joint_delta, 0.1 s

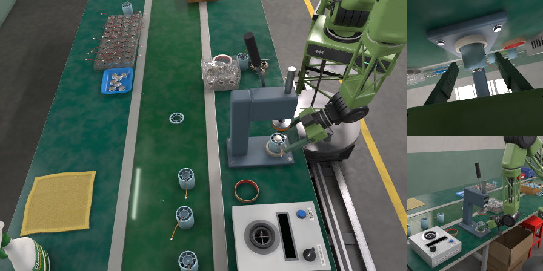R joints -11 48 141 62 -59 11, 675 -63 816, 45 -68 -58, 84 55 1, 78. Torso joints 610. Base. Camera 1403 44 1738, -54 -31 -78, -44 89 -5

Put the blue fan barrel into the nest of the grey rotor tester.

R514513493482494505500 B500500500
